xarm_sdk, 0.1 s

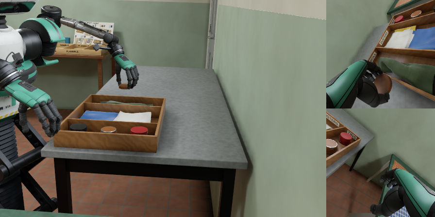R 443 -220 990, 1 1 -100, 94 33 1, 63, tips 15 8 125, 21 86 126, 3 86 125, -12 86 122, -27 88 109. L 299 444 946, 0 0 -100, -96 27 0, 52, tips 15 -15 124, 21 -82 125, 4 -83 125, -13 -75 122, -27 -78 109. Base. Camera 1070 -822 1325, -39 86 -32, 91 42 3
right.set_servo_cartesian([442.8, -220.3, 990.0, 179.4, -0.1, 109.3])
right.set_gripper_position(558)
right.move_thumb(15.0, 7.7, 124.6)
right.move_index(21.4, 85.6, 125.6)
right.move_middle(3.4, 85.9, 124.8)
right.move_ring(-12.3, 85.6, 122.0)
right.move_little(-27.3, 87.5, 109.4)
left.set_servo_cartesian([299.0, 443.7, 946.4, -179.8, 0.2, -105.8])
left.set_gripper_position(461)
left.move_thumb(15.0, -15.2, 124.3)
left.move_index(21.4, -81.9, 125.4)
left.move_middle(3.8, -82.7, 125.2)
left.move_ring(-12.8, -75.5, 121.8)
left.move_little(-27.1, -77.8, 108.8)
base.move(0.0, 0.0, 0.0)

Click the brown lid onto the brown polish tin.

right.set_servo_cartesian([442.8, -220.4, 990.0, 179.5, -0.1, 109.4])
right.set_gripper_position(559)
right.move_thumb(15.5, 7.1, 124.6)
right.move_index(21.4, 85.8, 125.6)
right.move_middle(3.4, 86.5, 124.8)
right.move_ring(-12.3, 85.4, 122.0)
right.move_little(-27.2, 87.5, 109.4)
left.set_servo_cartesian([325.8, 420.8, 951.6, -179.6, 0.3, -105.8])
left.set_gripper_position(328)
left.move_thumb(17.3, -46.8, 116.1)
left.move_index(20.2, -61.1, 121.4)
left.move_middle(4.5, -70.9, 122.3)
left.move_ring(-12.8, -75.1, 121.7)
left.move_little(-27.2, -77.6, 108.8)
base.move(0.0, 0.1, 0.0)
